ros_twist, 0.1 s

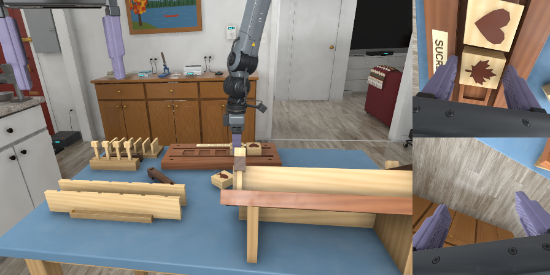R 317 46 1227, 0 0 -100, 0 100 0, 94. L -20 507 895, -1 0 -100, 84 -54 0, 66. Base. Camera 680 42 1263, -83 41 -37, 46 89 -5

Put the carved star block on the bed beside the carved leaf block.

right_twist: {linear: {x: 0.000, y: 0.000, z: 0.000}, angular: {x: 0.00, y: 0.00, z: 0.00}}
right_gripper: {position: 0.094}
left_twist: {linear: {x: 0.024, y: 0.010, z: 0.149}, angular: {x: 0.02, y: 0.00, z: 0.13}}
left_gripper: {position: 0.074}
cmd_vel: {linear: {x: 0.000, y: 0.000}, angular: {z: 0.00}}
